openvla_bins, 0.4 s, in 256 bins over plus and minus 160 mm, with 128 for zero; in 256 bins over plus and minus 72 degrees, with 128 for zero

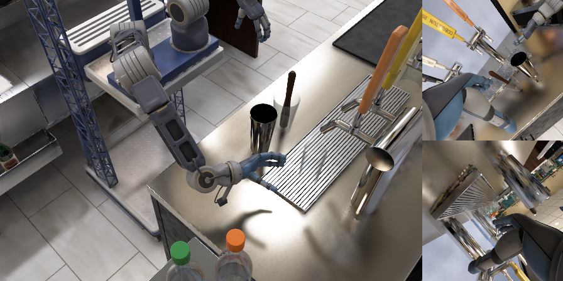R 184 97 1115, 94 31 -13, 31 -65 70, 81, tips 13 -11 103, 18 89 104, 4 90 105, -11 90 102. L 118 -332 1237, 2 64 77, -72 -52 45, 81, tips 13 10 103, 18 -89 104, 3 -89 105, -11 -90 102. Camera 1059, -2 -64 -77

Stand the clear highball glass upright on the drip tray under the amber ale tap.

127 128 126 128 128 128 255 128 128 128 128 128 128 128 128 128 128 128 128 128 128 128 128 128 128 255 128 128 128 128 128 128 128 128 128 128 128 128
